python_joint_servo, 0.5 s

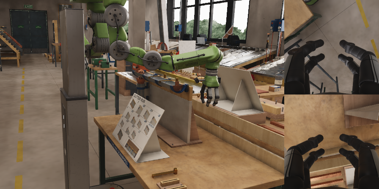R joints 26 6 56 41 138 130 28, 528 -390 287, 3 8 -100, 17 98 8, 34, tips 18 -25 147, 18 25 147, -18 25 146, -18 -25 147. L joints 97 -21 82 54 117 152 -15, 32 590 352, 0 0 -100, -82 57 0, 33, tips 19 24 146, 18 -25 147, -18 -24 147, -18 24 147. Torso joints 834. Base. Camera -346 -1557 647, 38 90 -22, 92 -38 2
right.servo_j([0.451, 0.102, 0.973, 0.722, 2.411, 2.265, 0.489])
right.gripper.move(0.034)
right.move_thumb(0.018, -0.025, 0.147)
right.move_index(0.018, 0.025, 0.147)
right.move_middle(-0.018, 0.025, 0.146)
right.move_ring(-0.018, -0.025, 0.147)
left.servo_j([1.694, -0.375, 1.428, 0.939, 2.034, 2.648, -0.269])
left.gripper.move(0.033)
left.move_thumb(0.019, 0.024, 0.146)
left.move_index(0.018, -0.025, 0.147)
left.move_middle(-0.018, -0.024, 0.147)
left.move_ring(-0.018, 0.024, 0.147)
torso.move(0.834)
base.move(0.000, 0.000, 0.000)

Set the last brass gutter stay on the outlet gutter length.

right.servo_j([0.655, 0.096, 0.834, 0.734, 2.504, 2.064, 0.399])
right.gripper.move(0.035)
right.move_middle(-0.018, 0.025, 0.147)
left.servo_j([1.693, -0.376, 1.428, 0.941, 2.033, 2.648, -0.268])
left.move_index(0.018, -0.026, 0.147)
left.move_middle(-0.018, -0.023, 0.146)
